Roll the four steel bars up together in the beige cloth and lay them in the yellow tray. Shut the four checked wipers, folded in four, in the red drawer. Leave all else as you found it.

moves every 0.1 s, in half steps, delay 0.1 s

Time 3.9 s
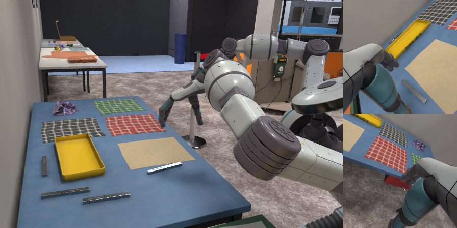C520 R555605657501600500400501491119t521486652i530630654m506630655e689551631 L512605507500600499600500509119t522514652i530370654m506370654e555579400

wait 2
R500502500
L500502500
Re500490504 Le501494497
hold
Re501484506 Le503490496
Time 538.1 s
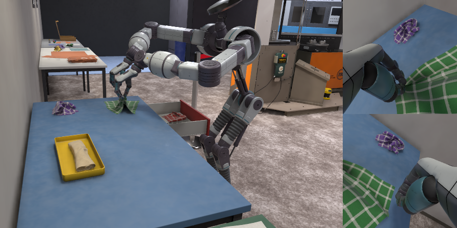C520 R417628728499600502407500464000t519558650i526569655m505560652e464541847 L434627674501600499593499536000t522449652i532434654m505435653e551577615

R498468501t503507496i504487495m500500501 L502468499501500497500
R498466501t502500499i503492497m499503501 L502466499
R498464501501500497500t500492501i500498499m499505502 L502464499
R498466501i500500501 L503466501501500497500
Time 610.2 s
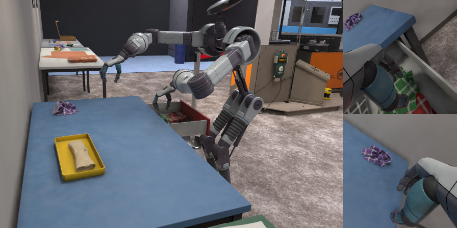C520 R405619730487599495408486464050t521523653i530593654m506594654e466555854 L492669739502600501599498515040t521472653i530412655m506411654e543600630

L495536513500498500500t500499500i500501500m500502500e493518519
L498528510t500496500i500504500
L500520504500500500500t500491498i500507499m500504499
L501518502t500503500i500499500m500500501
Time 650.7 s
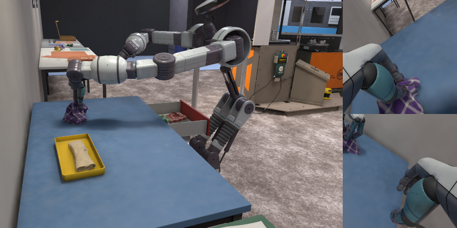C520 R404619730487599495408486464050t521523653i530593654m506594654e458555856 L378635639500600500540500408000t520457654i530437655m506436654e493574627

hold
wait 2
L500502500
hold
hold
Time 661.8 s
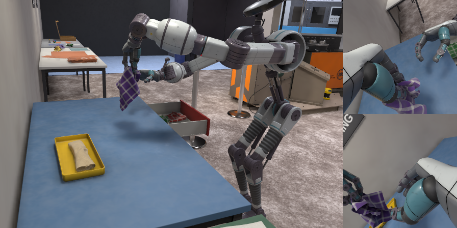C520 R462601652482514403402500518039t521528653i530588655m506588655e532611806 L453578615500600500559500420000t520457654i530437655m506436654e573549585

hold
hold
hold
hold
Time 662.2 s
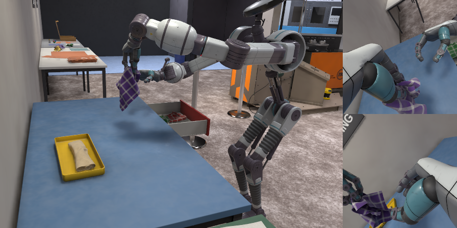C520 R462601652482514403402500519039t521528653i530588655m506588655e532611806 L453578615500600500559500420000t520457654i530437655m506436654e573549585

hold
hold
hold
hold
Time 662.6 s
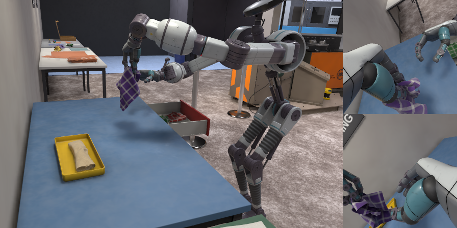C520 R462601652482514403402500519039t521528653i530588655m506588655e532611806 L453578615500600500559500420000t520457654i530437655m506436654e573549585

hold
hold
hold
hold
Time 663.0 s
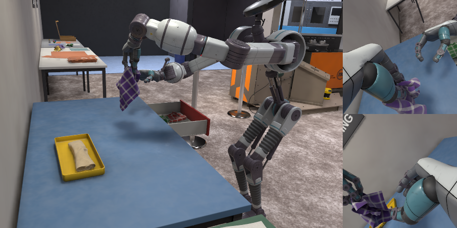C520 R462601652482514403402500519039t521528653i530588655m506588655e532611806 L453578615500600500559500420000t520457654i530437655m506436654e573549585

hold
hold
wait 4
L504480509
L509460518
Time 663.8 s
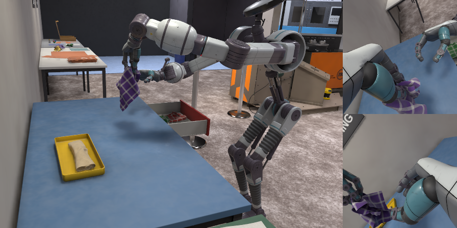C520 R462601652482514403402500519039t521528653i530588655m506588655e532611806 L454578615501600500559500420000t520457654i530437655m506436654e573549584

L510448522
L510450522
L509450520
L509452520e499468503
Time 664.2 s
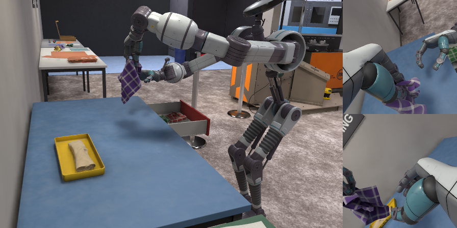C520 R462601652482514403402500518039t521528653i530588655m506588655e532611806 L456567620500600500559500420000t520457654i530437655m506436654e573544585

L509454520
L509452520
L509452520
L509454518
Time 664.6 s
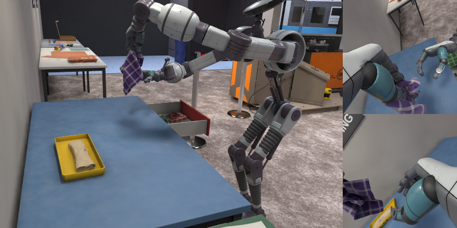C520 R462601652482514403402500518039t521528653i530588655m506588655e532611806 L457557624500600500560500420000t520457654i530437655m506436654e573538586

L506470513
hold
hold
hold
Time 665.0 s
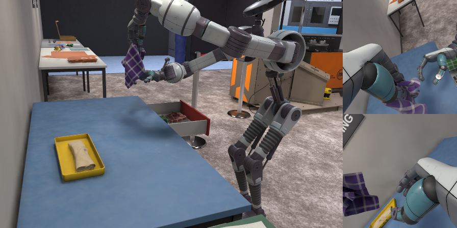C520 R462601652482514403402500519039t521528653i530588655m506588655e532611806 L459552626500600500559500420000t520457654i530437655m506436654e573537586

hold
hold
hold
hold
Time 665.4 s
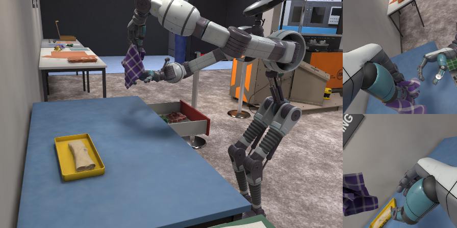C520 R462601652482514403402500518039t521528653i530588655m506588655e532611806 L458552626500600500559500420000t520457654i530437655m506436654e573537586

hold
hold
hold
hold
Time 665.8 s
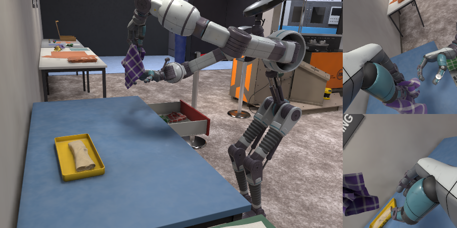C520 R462601652482514403402500519039t521528653i530588655m506588655e532611806 L458552626500600500559500420000t520457654i530437655m506436654e573537586

hold
hold
hold
hold
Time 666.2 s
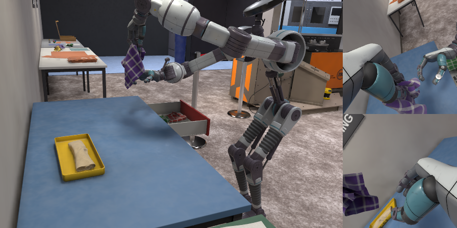C520 R462601652482514403402500519039t521528653i530588655m506588655e532611806 L458552626500600500559500420000t520457654i530437655m506436654e573537586

hold
R501500497500502500500e506512493 L494500501500486500500
R502500495500504500500e509522487 L487502500500472500500
R504502494500504500500e510528484 L487502500500468500500
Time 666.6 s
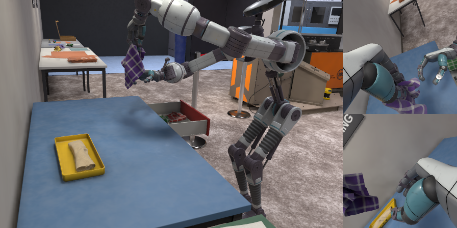C520 R462601651481514403402500519039t521528653i530588655m506588655e533614805 L457552626501600500565500424000t520457654i530437655m506436654e574536585

R502500495498506501500e509528482 L487502500500468500500
R504502494498506501500e508524483 L487502500501466502500
R501500493498506501500e506516484 L486500502499466503500
R501500493e505512487 L487502500498468501500
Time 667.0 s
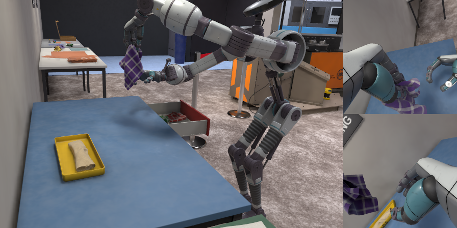C520 R463601650477513404403500523039t521528653i530588655m506588655e534618802 L454553626501600501582500442000t519457654i530437655m506436654e576535583

R502500495500504500500e503512488 L487502500500468500500
R502504495500506500500e503514488 L485504501501466502500
R503502492498506501500e502512486 L486502502499468503500
R501498493498504501500e502510486 L487500502498468501500
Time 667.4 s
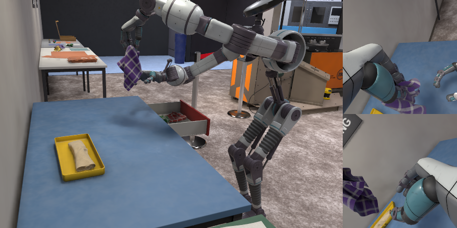C520 R463601649473512404404500527039t521528653i530588655m506588655e535621799 L451553626500600500594500467000t519457654i530437655m506436654e577532583

R504500494498504501500e503512488 L487502502500468500500
R502500495498504501500 L485502501500468500500
R501500493500506500500 L485502501498466501500
R501500493500506500500 L485502501498466501500e496478511
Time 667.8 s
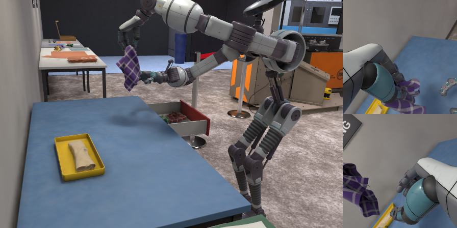C520 R463601647470512405405500530039t521528653i530588655m506588655e535623796 L448554626501600500600499492000t519457654i530437655m506436654e577529585

R504502494498504501500 L486502502500468500500e495478513
R504500494498504501500e509518482 L486502502500468500500
R501500493497504499500e512526479 L486502502498468501500
R503504492499506498500e515530475 L487506500498468501500
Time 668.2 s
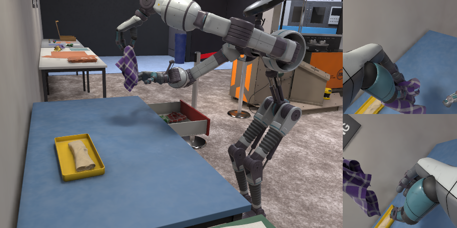C520 R464601646467511406406500533039t521528653i530588655m506588655e537627792 L445554626501600501599499513000t519456654i530438655m506436654e575525588

R501500493500506500500e515528475 L485502501498468501500
R504500494498504501500 L486500502498466501500
R502502495498504501500 L487504502498466501500
R502500495498506501500 L486502502498468501500
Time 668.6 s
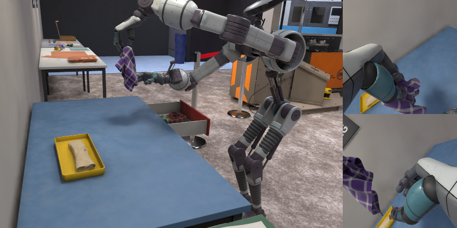C520 R464601645464510407407500536039t521528653i530588655m506588655e540631788 L442555626500600501593500537000t518456654i530438655m505436654e571522594

R501502493500506500500 L485502501500468500500
R503502492500504500500 L485504501499468498500
R503500492498504501500 L487504500497466499500e479484543
R502500495498506501500 L486504502498466501500
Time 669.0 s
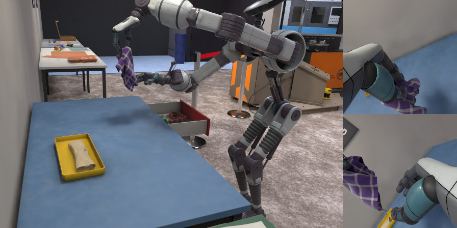C520 R464601643461510408408500539039t521528653i530588655m506588655e540633785 L439555626500600501581499559000t518456654i530438655m505436654e566520602

R502500495 L487502502498470501500
R503500496500502500500 L492502502497482499500
hold
hold
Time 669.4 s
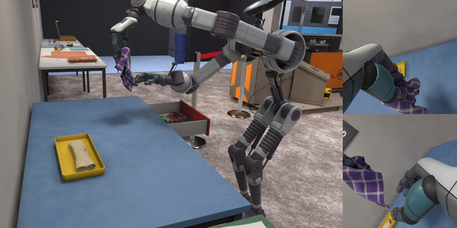C520 R465601643458509409409500542039t521528653i530588655m506588655e541634783 L437556626500600500569500572000t518456654i530438655m505436654e563520608

L502498499500500500500
hold
hold
hold
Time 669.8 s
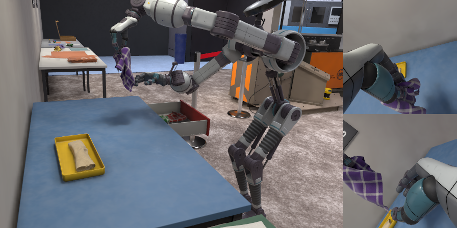C520 R465601642458509409409500542039t521528653i530588655m506588655e541634783 L437555626500600500569500572000t518456654i530438655m505436654e563519608

hold
hold
hold
hold
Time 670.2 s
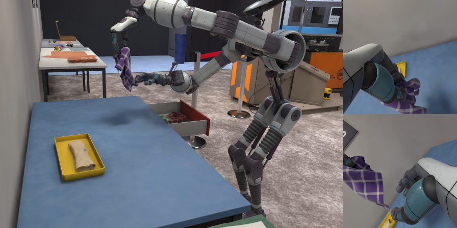C520 R465601642458509409409500542039t521528653i530588655m506588655e541634783 L437556626500600500569500572000t518456654i530438655m505436654e563519608

hold
hold
hold
hold
